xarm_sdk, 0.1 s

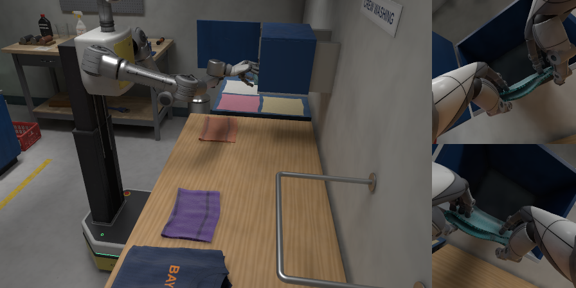R 752 199 1128, 66 13 -74, 75 -1 66, 46, tips 14 24 134, 25 73 135, 7 101 135, -11 76 132. L 752 314 1124, 88 -7 -47, -47 -8 -88, 24, tips 15 -29 134, 25 -68 136, 7 -71 136, -11 -66 132. Base. Camera 802 -1524 1749, -13 85 -51, 99 15 1
right.set_servo_cartesian([751.9, 199.0, 1128.2, 138.2, -5.9, 94.6])
right.set_gripper_position(380)
right.move_thumb(14.3, 24.2, 133.8)
right.move_index(25.3, 72.8, 135.5)
right.move_middle(6.7, 100.7, 135.2)
right.move_ring(-11.2, 76.1, 131.9)
left.set_servo_cartesian([751.9, 313.5, 1123.9, -118.0, -6.1, -91.6])
left.set_gripper_position(198)
left.move_thumb(15.0, -29.0, 134.4)
left.move_index(24.9, -68.4, 135.7)
left.move_middle(6.8, -70.6, 135.8)
left.move_ring(-11.1, -66.4, 131.9)
base.move(0.0, 0.0, 0.0)

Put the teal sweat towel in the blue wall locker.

right.set_servo_cartesian([754.4, 198.5, 1130.9, 138.2, -5.9, 94.6])
right.set_gripper_position(345)
right.move_thumb(14.2, 25.6, 133.8)
right.move_index(25.3, 68.0, 134.8)
right.move_middle(6.2, 100.6, 135.2)
right.move_ring(-11.1, 70.1, 131.3)
left.set_servo_cartesian([753.6, 313.9, 1127.5, -118.0, -6.1, -91.6])
left.set_gripper_position(111)
left.move_thumb(15.9, -34.4, 134.5)
left.move_index(24.9, -62.3, 135.7)
left.move_middle(6.8, -64.5, 135.8)
left.move_ring(-11.1, -60.4, 130.9)
base.move(-0.1, 0.0, 0.0)
